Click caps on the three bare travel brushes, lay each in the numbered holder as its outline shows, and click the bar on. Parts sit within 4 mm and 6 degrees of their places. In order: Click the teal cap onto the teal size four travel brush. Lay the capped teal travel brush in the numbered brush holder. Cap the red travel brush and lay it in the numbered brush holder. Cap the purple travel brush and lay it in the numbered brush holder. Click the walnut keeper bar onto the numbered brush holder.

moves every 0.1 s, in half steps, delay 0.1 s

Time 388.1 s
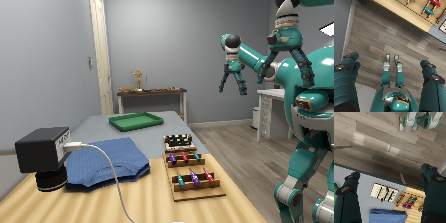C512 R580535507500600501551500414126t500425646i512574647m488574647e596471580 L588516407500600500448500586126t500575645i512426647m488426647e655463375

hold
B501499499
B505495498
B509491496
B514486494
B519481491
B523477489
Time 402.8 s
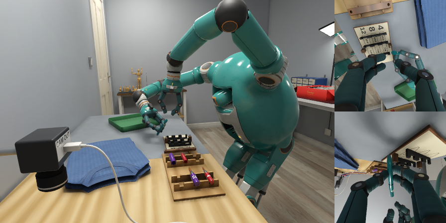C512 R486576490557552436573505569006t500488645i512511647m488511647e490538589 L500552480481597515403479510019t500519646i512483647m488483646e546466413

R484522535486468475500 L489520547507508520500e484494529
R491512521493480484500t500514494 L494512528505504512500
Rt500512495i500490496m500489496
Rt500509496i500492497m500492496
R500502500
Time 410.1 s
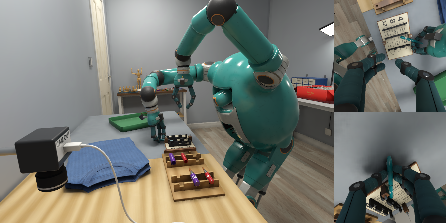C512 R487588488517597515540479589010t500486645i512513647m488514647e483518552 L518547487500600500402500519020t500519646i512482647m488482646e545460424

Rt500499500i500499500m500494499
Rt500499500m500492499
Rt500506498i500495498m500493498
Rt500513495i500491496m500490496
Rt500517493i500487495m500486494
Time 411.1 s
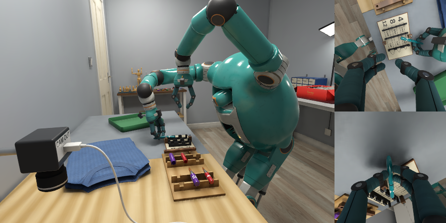C512 R487582489530596502538486591005t500489645i512510647m488511647e483518561 L518547487500600500402500519020t500519646i512482647m488482646e545460424

R497446508462510475500
R498460504471508482500
R500480502485504491500
hold
hold
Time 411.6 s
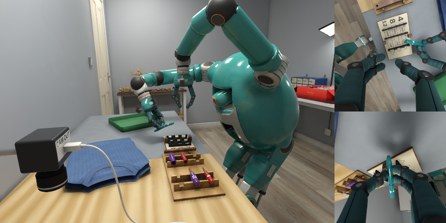C512 R487573489541589480542500591005t500489645i512510647m488511647e483519573 L518547487500600500402500519020t500519646i512482647m488482646e545460424

hold
R495506512491516483500 L482502503508488501500
R488510525482532465500 L464506506516474501500
R484516533473540458500 L452512507522464502500
R486518533467542456500 L447514510524460506500
R490524533463542458500e540556587 L443520510527454510500
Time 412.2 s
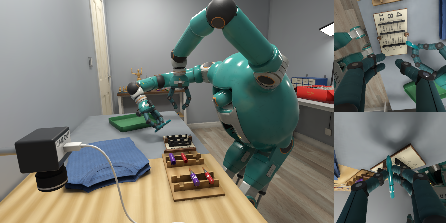C512 R486575494554572456563500578005t500489645i512510647m488511647e488529589 L510549489497599512400498498020t500519646i512482647m488482646e544464420

R490526531461542463500 L439526510529450514500
R492526525466536470500 L443526510527454514500
R493526517475528480500 L455524509521462513500
R497514508485516489500 L474514506511478507500e499494510
hold
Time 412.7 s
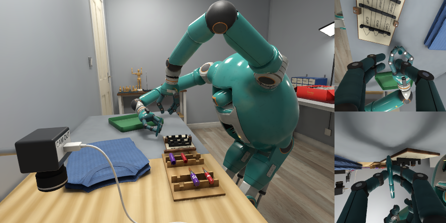C512 R483581500549539422585500553005t500489645i512510647m488511647e498542604 L496555492478593529409492459020t500519646i512482647m488482646e543466419

hold
hold
L500500500500500500500
hold
R502502498
hold
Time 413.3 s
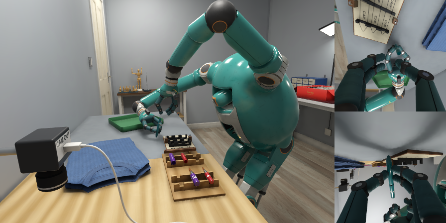C512 R484581499549538421585500553005t500489645i512510647m488511647e498542604 L495555492477593529410492458020t500519646i512482647m488482646e543466419

hold
hold
R500506500 L500516494
R500512500 L499532488
R500516500 L497536488
R500512500 L496530494
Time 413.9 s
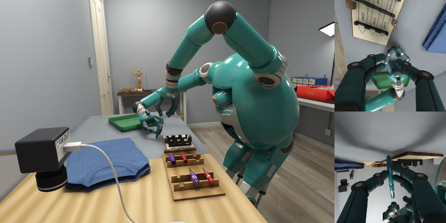C512 R484583499549538421585500553005t500489645i512510647m488511647e498543603 L495559490478593529410492458020t500519646i512482647m488482646e542468419

L496522500
R500504502 L496514502
L498514502
L498516504
L498516504t500503501
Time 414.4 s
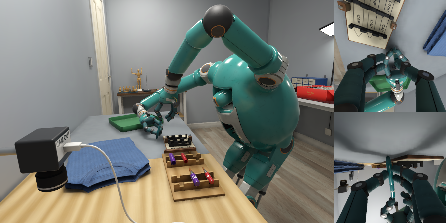C512 R484584499549538421585500553005t500489645i512510647m488512647e499544603 L494563490477593529410491457018t500517644i512482647m488482646e540469419

L498516504500500498500t500504502
Lt500505503
Lt500507504
hold
Lt500508504
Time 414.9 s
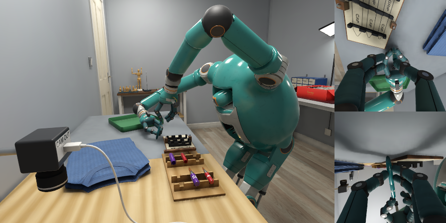C512 R484584499549538421585500553005t500489645i512510647m488512647e499544603 L494563490476593529410490457017t500515644i512482647m488482646e540469420

L498518506t500509504
L497520508
L497522508t500510504
hold
Lt500511504
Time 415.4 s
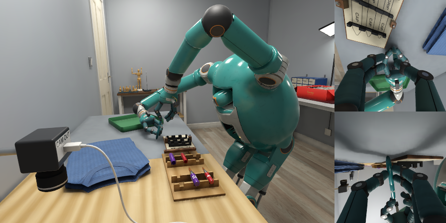C512 R484583499549538421585500553005t500489645i512510647m488512647e499544603 L494563491475592529410489457017t500516644i512482647m488482646e540469421

L498524504t500511504
Lt500511505
Lt500511505
Lt500511505
L500526506
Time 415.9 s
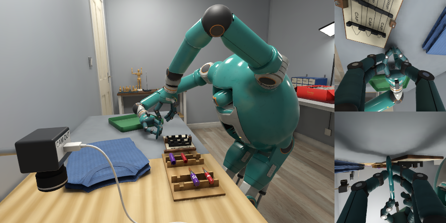C512 R484583499549538421585500552005t500489645i512510647m488511647e499544603 L493563491475592529411489457020t500519645i512482647m488482646e540468421

L501528508
Ri500487494m500489495
L501528508t500508503
L502524504
L502518500t500507503
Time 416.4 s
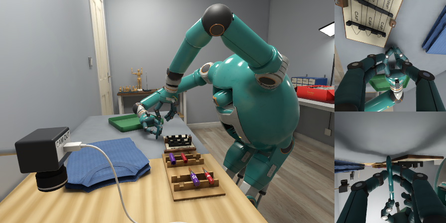C512 R484583499548538421585500552005t500488645i512510647m488511647e499544603 L494562491474592528411488457023t500522646i512482647m488482646e540468421

L502508496t500505502
L504496494
Rm500491496 L506486494t500501501
L506478494t500496499
L504484494t500493498
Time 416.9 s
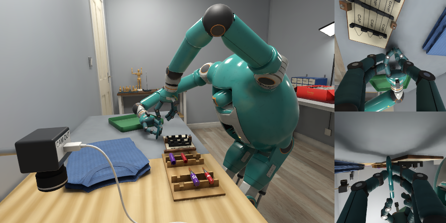C512 R484583499549537421585500553004t500488645i512509646m488510646e499544603 L495560490477593529410491457027t500526648i512482647m488482646e542468418

L502496498t500494497
Lt500496498
hold
Rt500515493m500490496 L502498500
R500490500502500502500t500516492i500487494m500489496 L510482497
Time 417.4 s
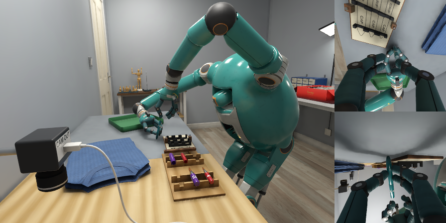C512 R484583499549538421585500553004t500488645i512509646m488510646e499544603 L495559489477593529410491457021t500520646i512482647m488482646e543467417

R502472500504500502500 L524460492
R513454489523504510500i500491496m500490495 L540442473498502498500e548466471
R529448478546510521500t500508496 L551438450496504496500
R536452471560514524500t500497504i500501503m500500502 L549464422494506496500
R538468469566516519500m500501503 L537502403492508495500
